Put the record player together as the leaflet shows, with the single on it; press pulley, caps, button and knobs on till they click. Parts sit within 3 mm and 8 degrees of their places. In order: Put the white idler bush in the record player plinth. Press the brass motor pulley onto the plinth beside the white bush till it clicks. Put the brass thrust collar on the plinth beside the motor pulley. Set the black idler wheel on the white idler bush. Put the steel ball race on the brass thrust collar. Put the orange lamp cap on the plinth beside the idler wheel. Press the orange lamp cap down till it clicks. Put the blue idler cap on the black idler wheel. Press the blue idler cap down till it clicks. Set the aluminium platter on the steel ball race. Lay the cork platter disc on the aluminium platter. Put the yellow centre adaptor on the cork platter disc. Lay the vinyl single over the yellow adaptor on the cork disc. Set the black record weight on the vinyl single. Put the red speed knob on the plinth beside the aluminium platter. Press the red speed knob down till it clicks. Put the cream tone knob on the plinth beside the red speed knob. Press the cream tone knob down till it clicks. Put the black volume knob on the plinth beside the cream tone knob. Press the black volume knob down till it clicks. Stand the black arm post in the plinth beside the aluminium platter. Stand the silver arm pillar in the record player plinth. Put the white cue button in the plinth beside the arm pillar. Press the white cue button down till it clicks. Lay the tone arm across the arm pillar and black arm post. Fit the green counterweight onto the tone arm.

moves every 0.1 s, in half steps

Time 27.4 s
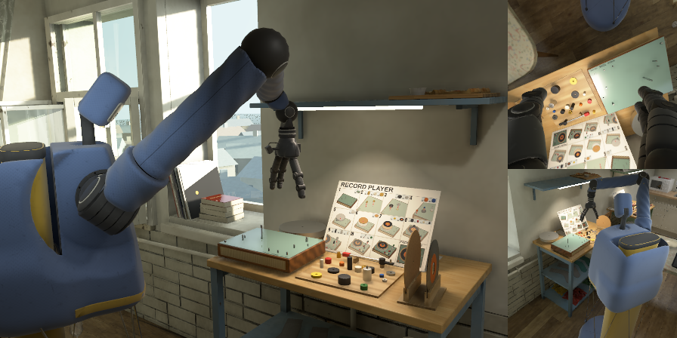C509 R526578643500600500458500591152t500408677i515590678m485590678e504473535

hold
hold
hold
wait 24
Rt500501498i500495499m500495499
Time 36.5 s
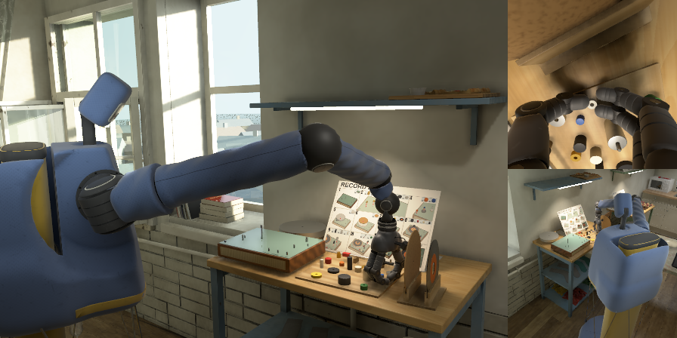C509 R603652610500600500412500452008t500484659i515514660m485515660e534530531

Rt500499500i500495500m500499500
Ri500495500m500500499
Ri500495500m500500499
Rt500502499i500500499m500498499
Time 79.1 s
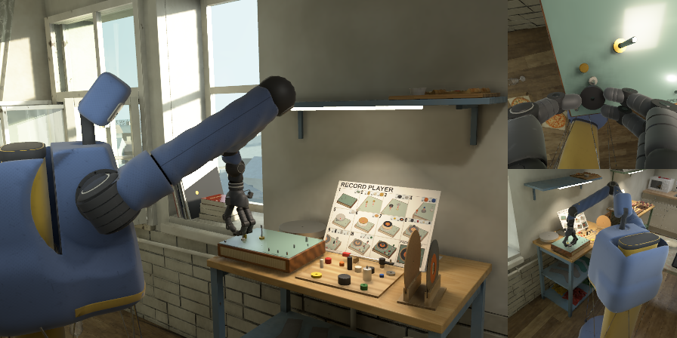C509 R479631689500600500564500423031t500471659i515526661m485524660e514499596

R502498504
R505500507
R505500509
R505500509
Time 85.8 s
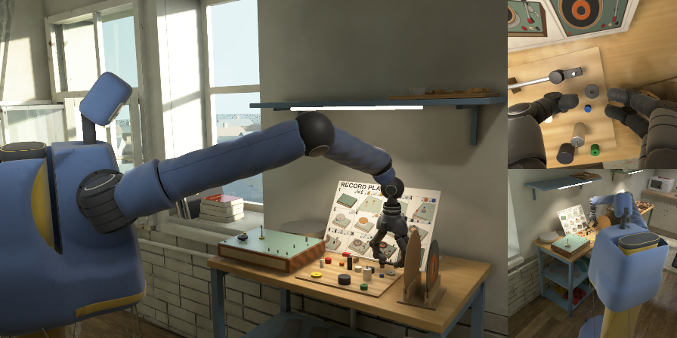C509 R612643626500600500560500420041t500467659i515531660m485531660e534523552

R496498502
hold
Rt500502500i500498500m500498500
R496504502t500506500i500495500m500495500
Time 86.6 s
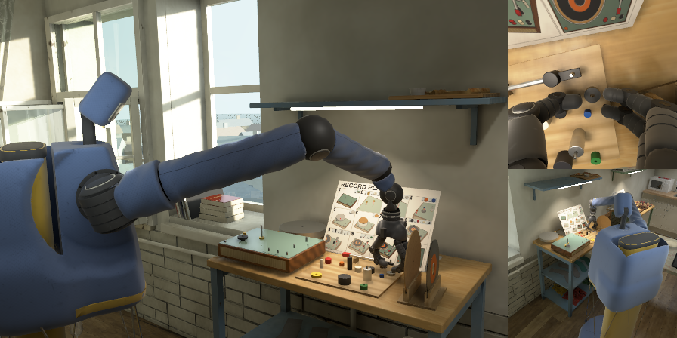C509 R611649626500600500560500420031t500472659i515525660m485526660e534526552

R496526502t500502500i500499500m500499500
R496522502t500502499i500497499m500497499
Rt500500501i500500501m500499500
Rt500500501
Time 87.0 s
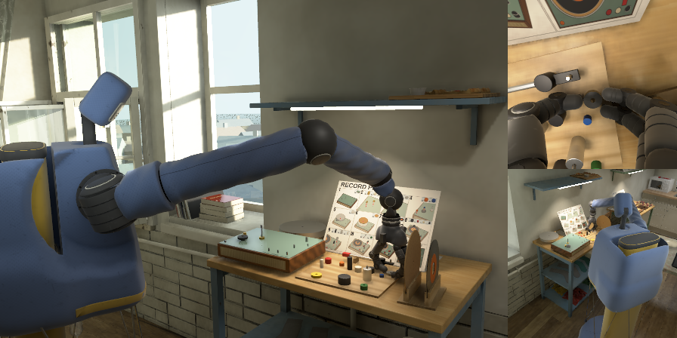C509 R611653626500600500560500420028t500473658i515524660m485524660e535529552

Rt500500501i500501501
R498496500t500501500m500501500
hold
R498496500
R498494500
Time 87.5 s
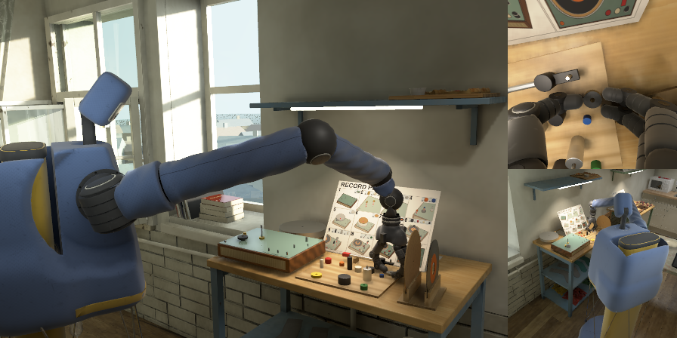C509 R611652626500600500560500420028t500474659i515525660m485525660e535529552

hold
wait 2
Rt500505500i500495500m500495500
hold
Ri500495500
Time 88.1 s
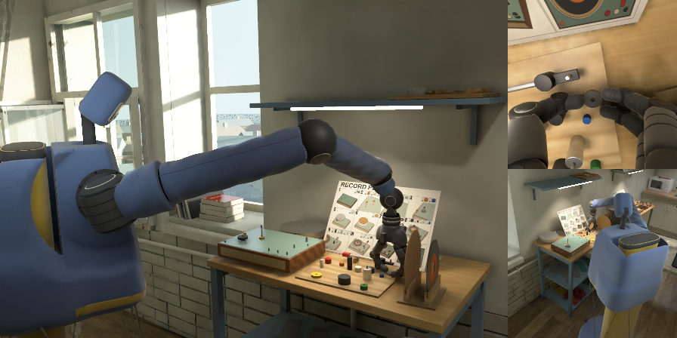C509 R611652626500600500560500420022t500477659i515521660m485522660e535529552

Rt500498500i500495500m500495500
Ri500500499
Rm500495500
Rm500495500
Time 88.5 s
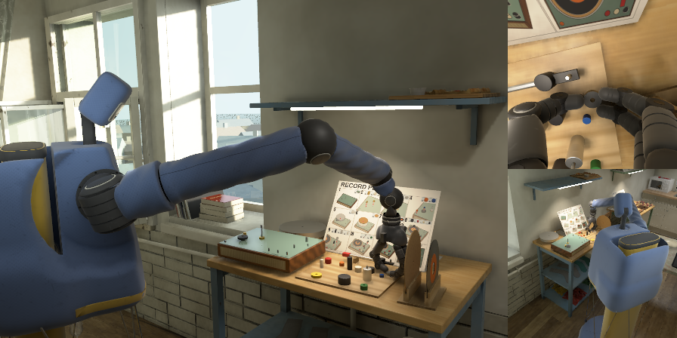C509 R611652626500600500560500420020t500476659i515519660m485517660e535528552

Ri500501500m500495500
Rt500503499i500499500m500500499
Rt500506498i500497500m500499499
R498490500i500497499
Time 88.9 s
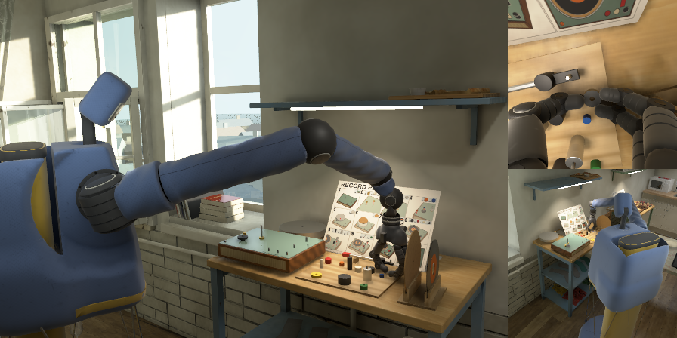C509 R611652626500600500560500420018t500477658i515520660m485515660e535528552

R498466500m500498498
R496436502t500504498i500495498m500497498
R496404502t500505498m500496498
R489386505i500495497
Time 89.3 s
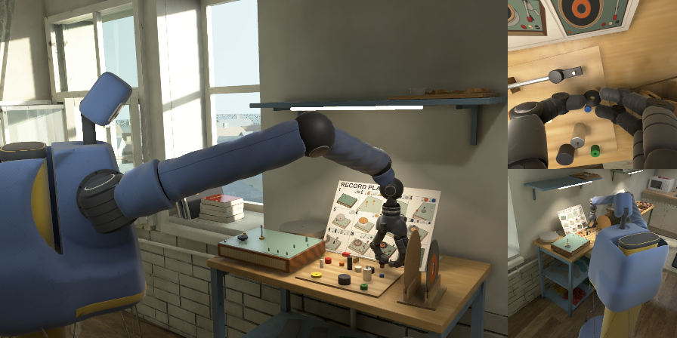C509 R611641626500600500560500420017t500478658i515520660m485515660e533522551

R474382515t500507497i500493497m500494498
R451396531t500508496m500494497
R423426546t500509496i500492496m500493497
R399460560
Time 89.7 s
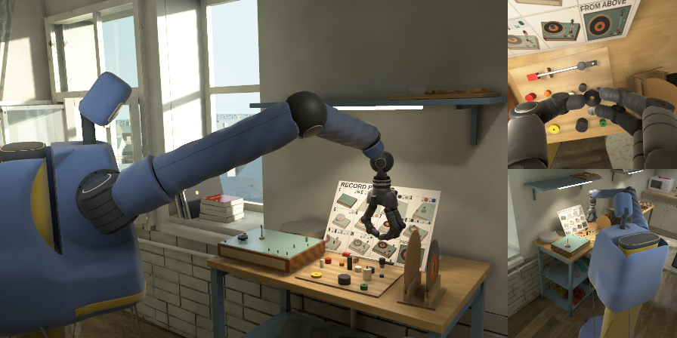C509 R602620631501600501560500420017t500478659i515520660m485515660e528509550

R391484565
R389494567
R387498567e496492516
R387498567e496492522
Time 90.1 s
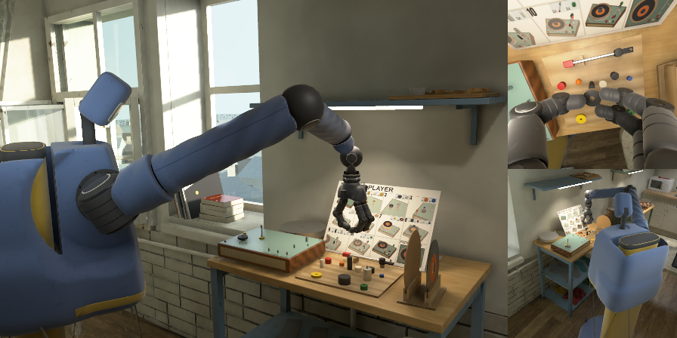C509 R579618645501600500560499420017t500478659i515520660m485515660e527505550

R387496567
R387498567
R387498567
R389498567
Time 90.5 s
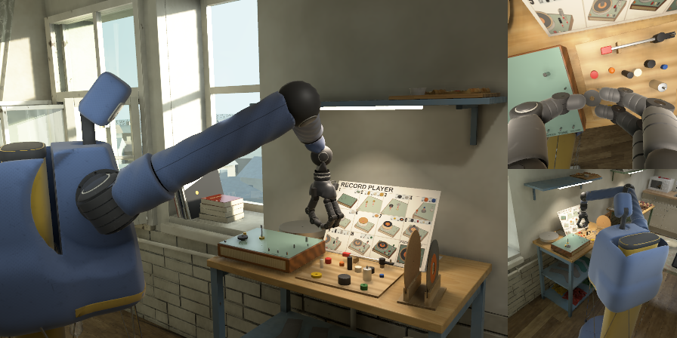C509 R556618658501600500560499420017t500478659i515520660m485515660e525504556

R389496567
R387496567e493498552
R387498567e490496555
R389498567
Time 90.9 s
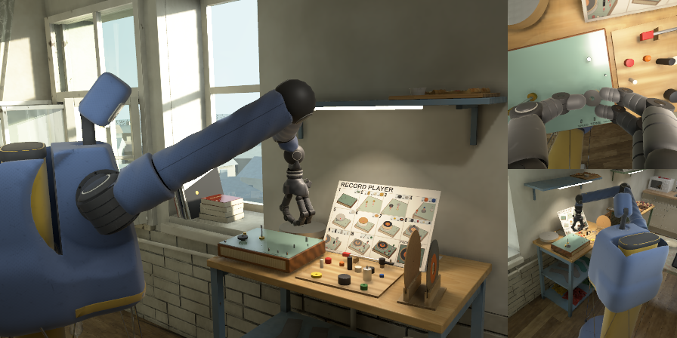C509 R535618671501600500560499420017t500478659i515520660m485515660e523502567

R389498567
R391498565
R395502564
R406508555
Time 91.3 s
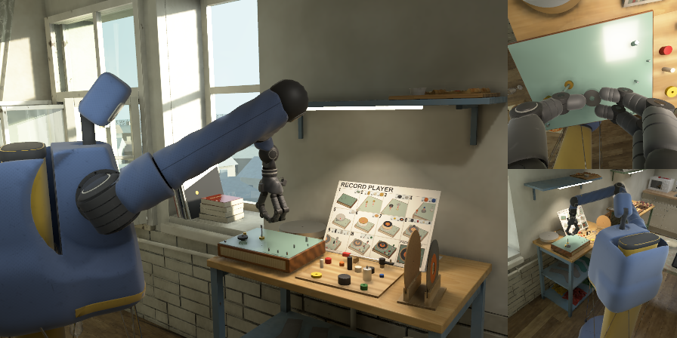C509 R510619686501600500560499420017t500478659i515520660m485515660e520502581

R432518539e493512546
R459518524
R483512510
R494502503
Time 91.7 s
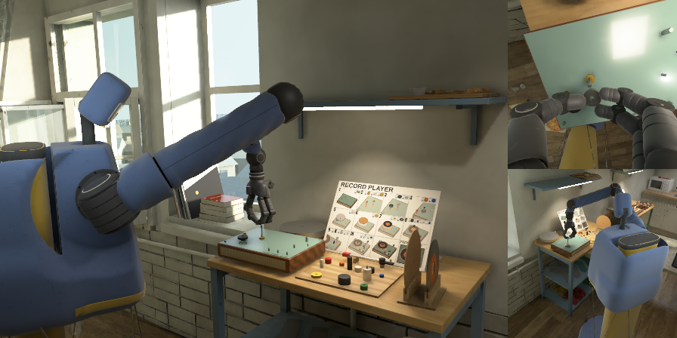C509 R500622692500600499560499420017t500478659i515520660m485515660e519504589

hold
hold
R496498502
hold
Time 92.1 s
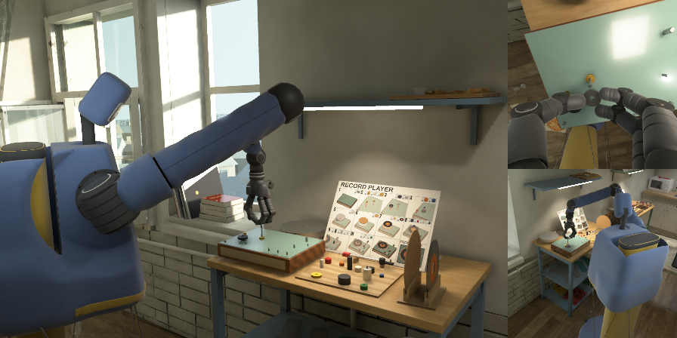C509 R500622692500600500560500420017t500478659i515520660m485515660e519504589

R496500502
hold
R496498502
hold
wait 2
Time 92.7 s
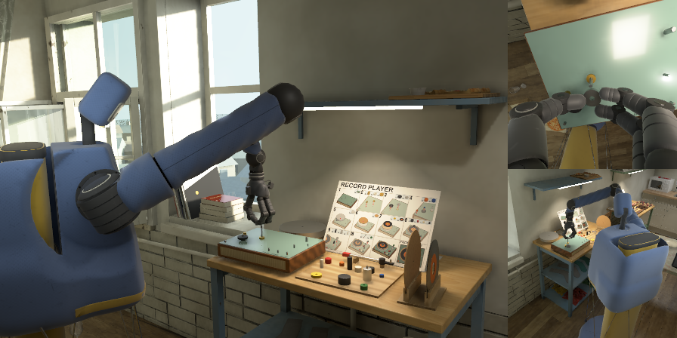C509 R499622692500600500560500420017t500478659i515520660m485515660e519504589

R500498504
R503500508
R505500511
R505500511
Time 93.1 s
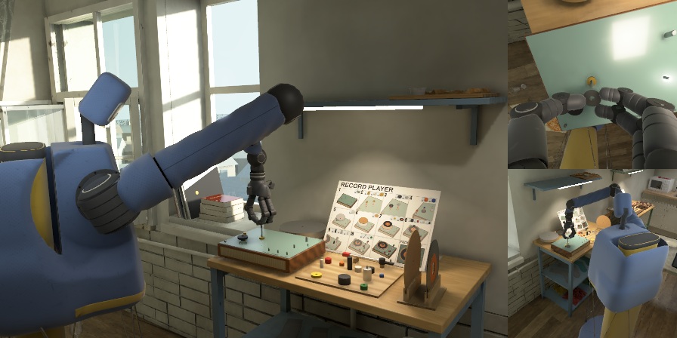C509 R501623693500600500560500420017t500478659i515520660m485515660e519504590

R503500508
R503500508
R503500508
R501500506
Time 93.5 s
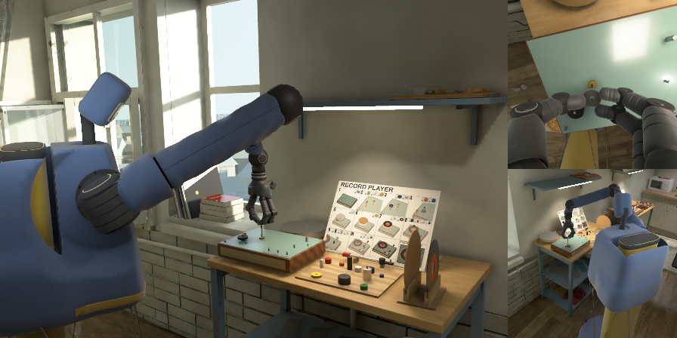C509 R502623695500600500560500420017t500478659i515520660m485515660e519505591

R500502504i500491495m500494497
R498504502
R496506500
R496508500
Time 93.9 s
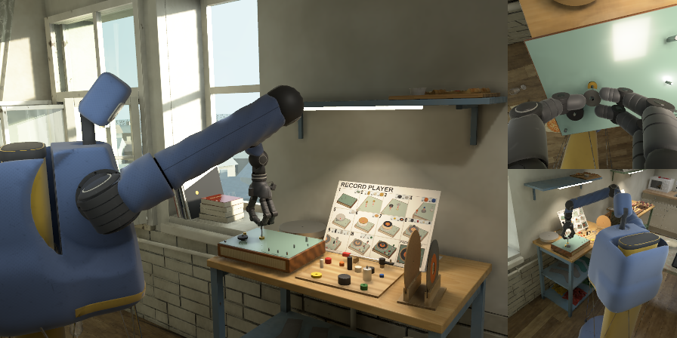C509 R502625695500600500560500420017t500478659i515520660m485515660e519506592

R498510502
R496510502
R496510502
R496510502
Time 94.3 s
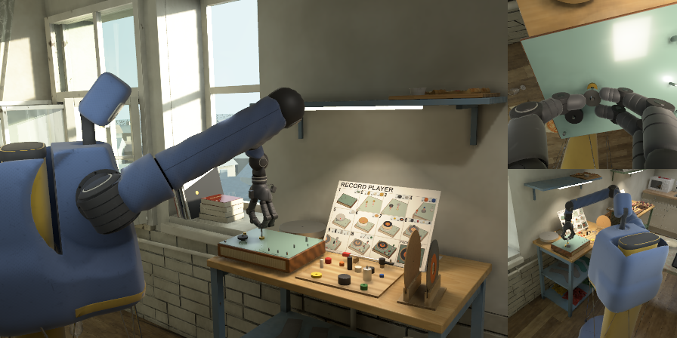C509 R502627695500600500560500420017t500478659i515520660m485515660e520507592

R496510502
R496508500
R496510500
R496510502
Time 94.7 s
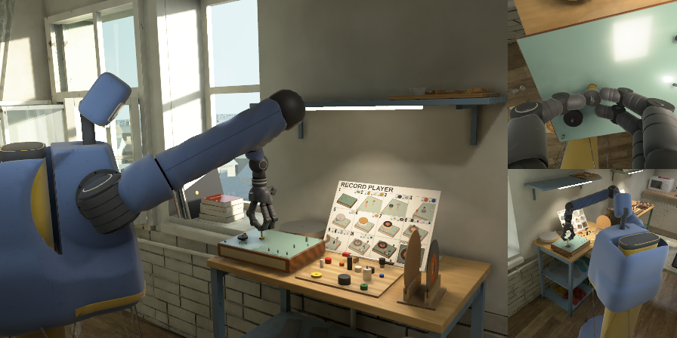C509 R502630695500600500560500420017t500478659i515520660m485515660e520509593

R496510502
R496510502
R496512502
R496512502
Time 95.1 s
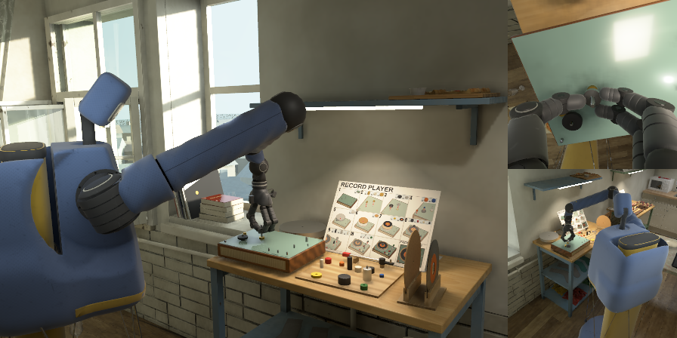C509 R502632695500600500560500420017t500478659i515520660m485515660e521510593

R496510502
R496510502
R496510502
R496510502
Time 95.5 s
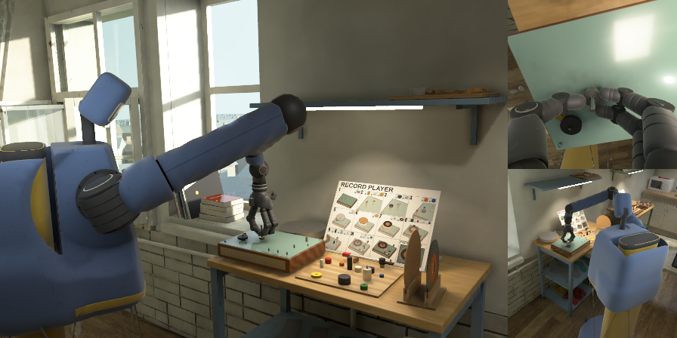C509 R502635695500600500560500420017t500478659i515520660m485515660e521512594

R496510502
R496510502
R496510502
hold
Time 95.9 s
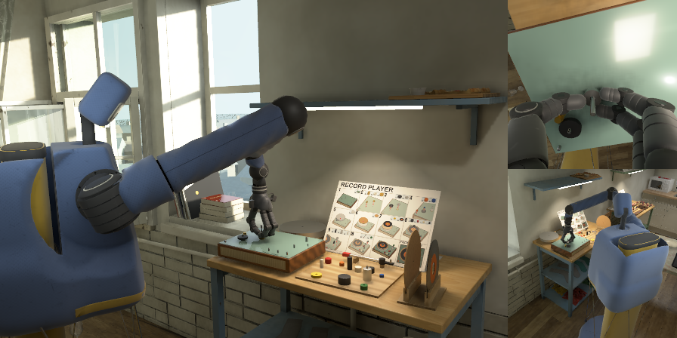C509 R502636695500600500560500420017t500478659i515520660m485515660e522513594

R496506500
R498498500
hold
hold
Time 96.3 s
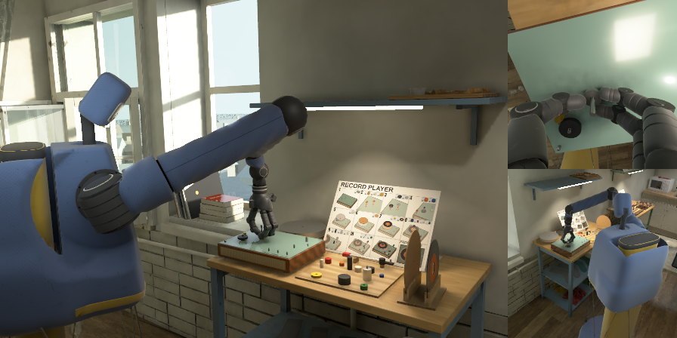C509 R502636695500600500560500420017t500478659i515520660m485515660e522513594

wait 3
R496498502t500504498i500495498m500497499
Rt500500501i500499500m500499500
Rt500498500i500502500m500502500
Rt500497500i500503500m500503500
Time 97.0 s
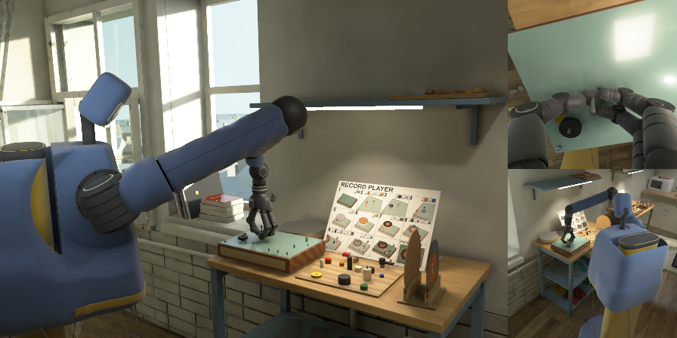C509 R502636695500600500560500420017t500478659i515520660m485516660e522513594

Rt500495500i500505500m500505500
Rm500508500
Rt500498500i500502500
hold
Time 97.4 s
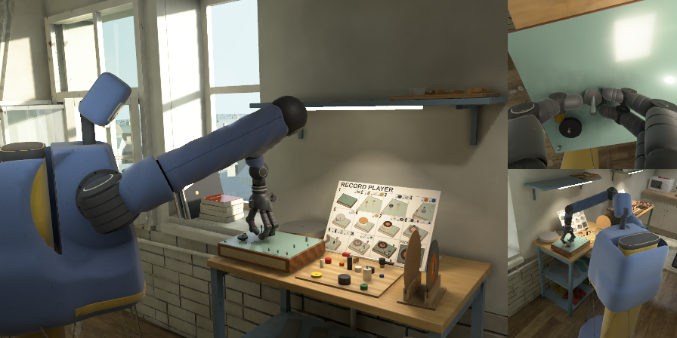C509 R502636695500600500560500420028t500474659i515525660m485523660e522513594

hold
hold
R498484500
R498460500
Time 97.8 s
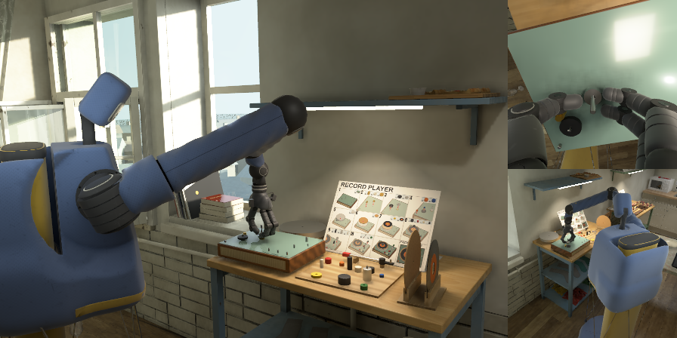C509 R502634695500600500560500420029t500473659i515525660m485524660e522513594

R504430496
R517404488t500501500
R532406477500514500500e480436460
R543432470500542500500e482442458
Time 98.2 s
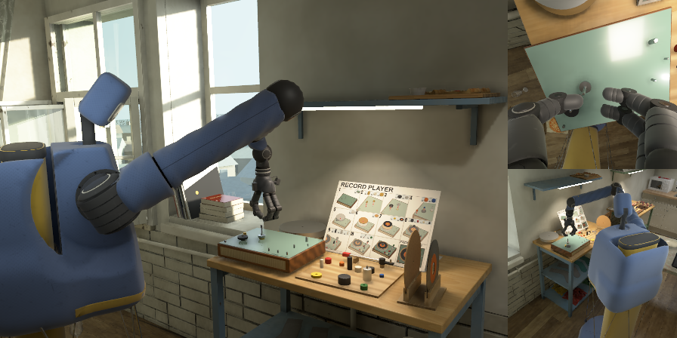C509 R507617691500600500554500416028t500474659i515525660m485524660e519502587

R554462465500562500500e500476458
R565482458500568500500e515502453
R571492453500568500500e509494453
R576496449500570500500e507494452
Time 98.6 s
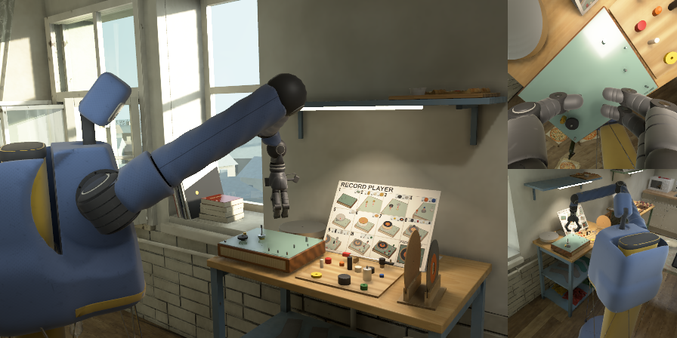C509 R521614682500600501508501400028t500474659i515525660m485524660e519498577

R576496447500570500500e515508453
R578498446498568500500
R578498446498568500500
R578500450500570500500e506502462
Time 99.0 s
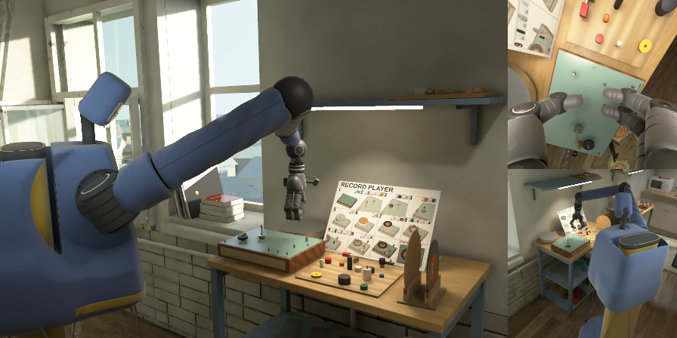C509 R538614671499600500458500409028t500474659i515525660m485524660e523500566

R578498448500570498500e501496466
R576494447498568498500e508508465
R576496447498568498500e516526463
R578498450500568498500e515524469
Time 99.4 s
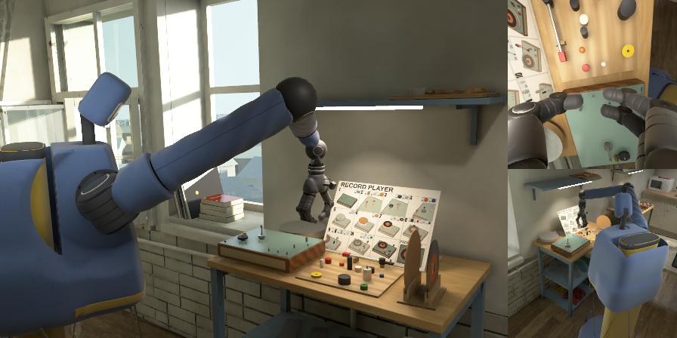C509 R555613660500600500419500442028t500474659i515525660m485524660e524501558

R573506451500570500500e504506478
R565512454500570500500e506508484
R556530461498560498500
R550556467498544498500
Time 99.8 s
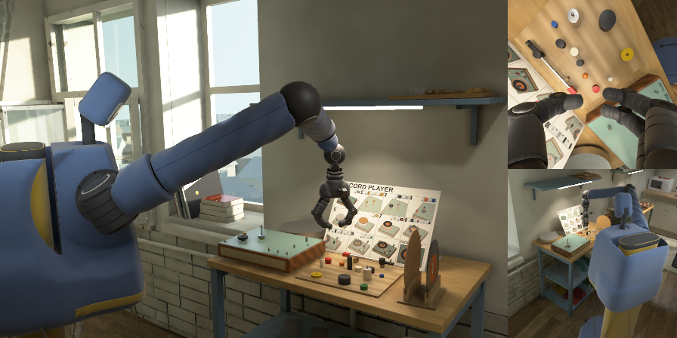C509 R569618651499600500401499484028t500474659i515525660m485524660e526504553

R537584476500526498500
R520600486
R505594494500502498500
R498572502
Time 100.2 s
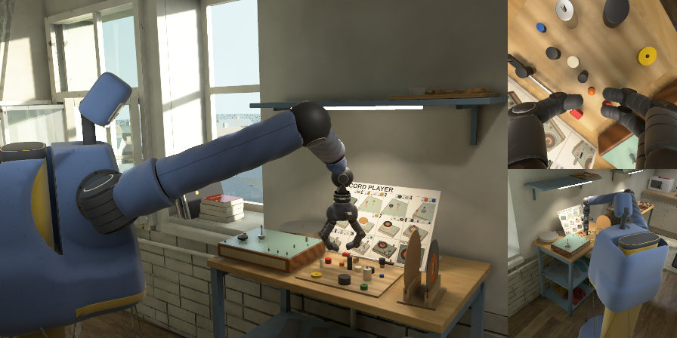C509 R574638648499600500400499493028t500474659i515525660m485524660e531517551

R496542502
R496516502
hold
hold
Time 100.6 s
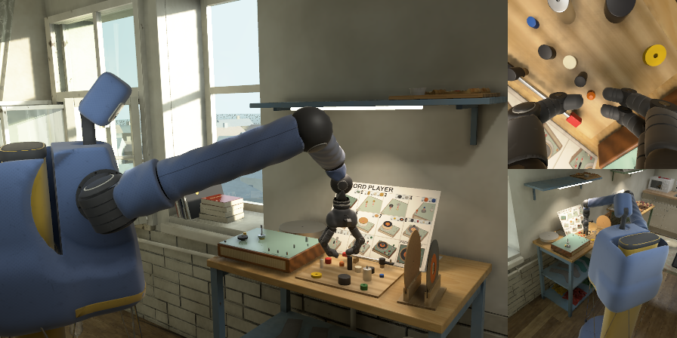C509 R574642648500600500400500492028t500474659i515525660m485524660e533521552

R498498500
hold
hold
R498496500
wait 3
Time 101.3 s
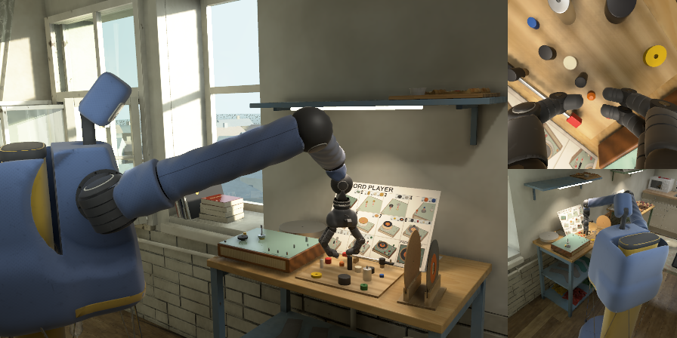C509 R574643648500600500400500492028t500474659i515525660m485524660e533521551

R500506502m500499500
R500518504t500503499i500498499m500497499
R500524504t500503500i500497500m500496500
R500524504t500502499i500498499m500498499
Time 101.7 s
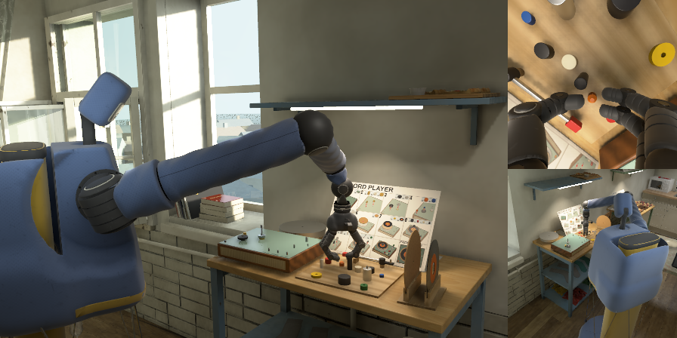C509 R575647648500600500400500492023t500477658i515523660m485522660e533523552

R498526502t500504498i500496499m500496498
R496526502t500499500i500499500m500499500
R496516500t500502499i500498499m500497499
Rt500500501i500499501m500500501
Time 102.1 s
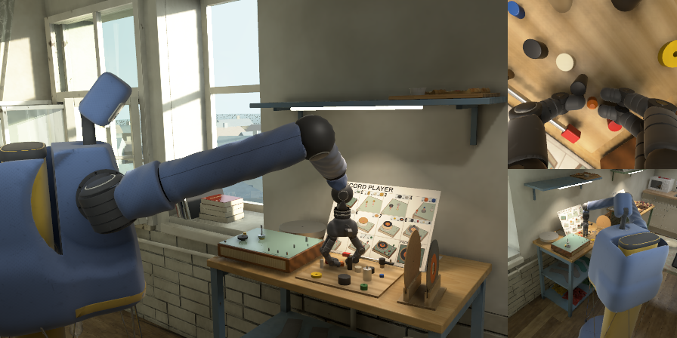C509 R574651648500600500400500492020t500478657i515521659m485519659e534526553

Rt500502500i500498500m500499500
Rt500500501i500499501m500501501
R498498502
hold
Rt500504500i500495500m500495500
R498496502t500505500
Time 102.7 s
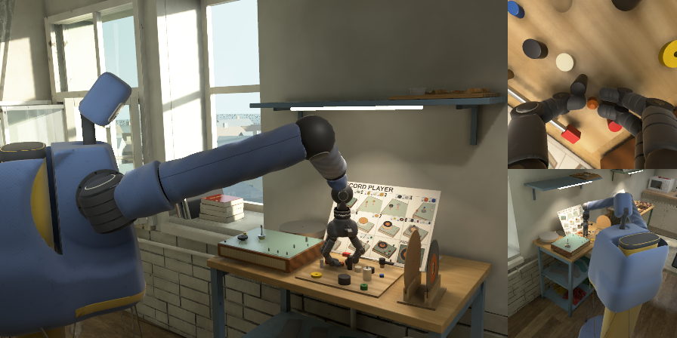C509 R574652648500600500400500492015t500480658i515518660m485518660e534526553

Ri500495500m500495500
Rt500504500i500495500m500495500
Rt500498500i500495500m500501500
Ri500495500m500500499
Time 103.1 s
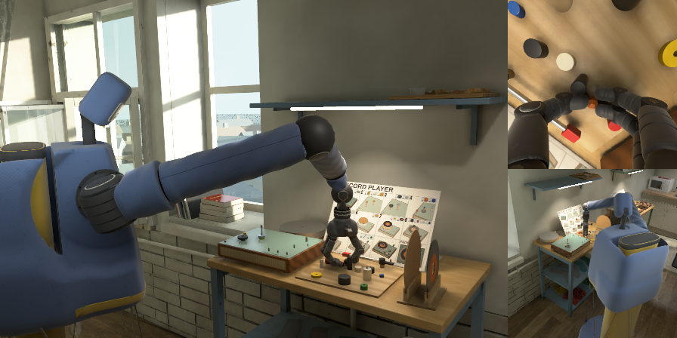C509 R575651649500600500400500492009t500482659i515512660m485516661e534526553

Ri500495500
Rt500501500i500499500
Rt500503499m500498499
Rt500505498i500499499m500496499
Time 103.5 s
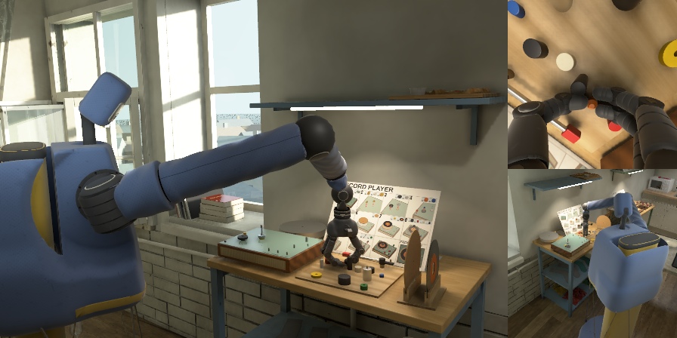C509 R575651649500600500400500492008t500482658i515509660m485516660e534526553

Rt500505498i500498498
hold
R498484502i500498499m500495498
R498462502
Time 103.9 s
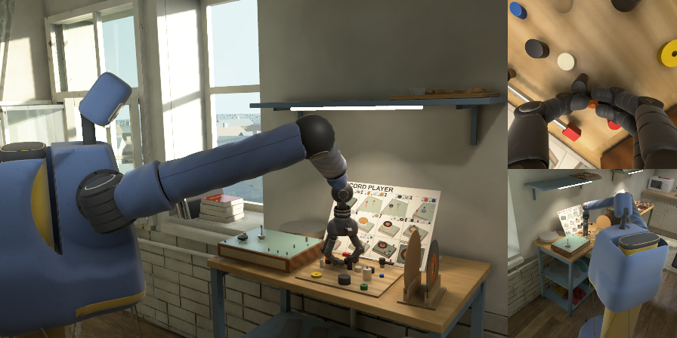C509 R575651649500600500400500492006t500484658i515508658m485516660e534526553

R492432503t500504498m500494497
R481406506
R460400516498502500500
R429416527498506500500
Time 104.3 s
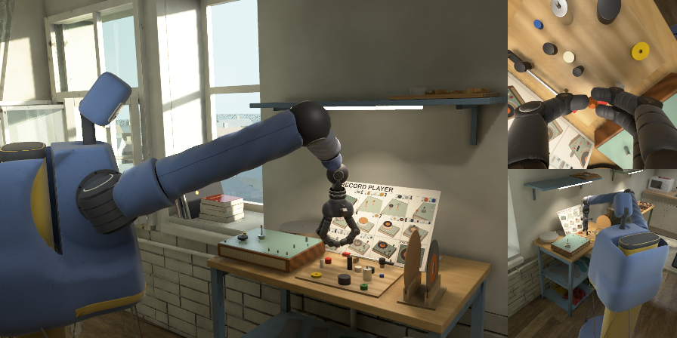C509 R569632651501600500400501493005t500484658i515507658m485516660e531517551

R404448538498508502500e488470515
R391474545500508502500e492482519
R383492546500508502500
R381498546500508500500e493488533
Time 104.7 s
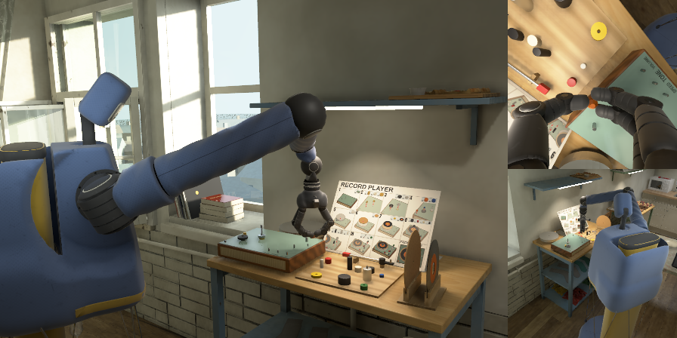C509 R546627659501600500400501499005t500484658i515507658m485516660e529512554

R383498546500508502500e483468545
R381498546500506502500e485474547
R381498546500508502500e491492545
R383498546500508502500e495502548
